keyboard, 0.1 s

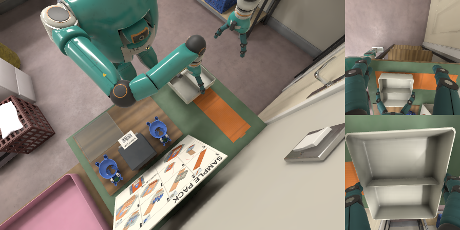R 64 693 404, -1 100 0, -65 0 76, 126, tips 0 -86 138, 12 85 139, -12 85 139. L 235 583 520, 1 100 0, 65 0 -76, 126, tips 0 75 145, 12 -74 147, -12 -74 147. Base. Camera 759, -3 95 31, 100 4 0

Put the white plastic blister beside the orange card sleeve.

R> d3 f2 w2
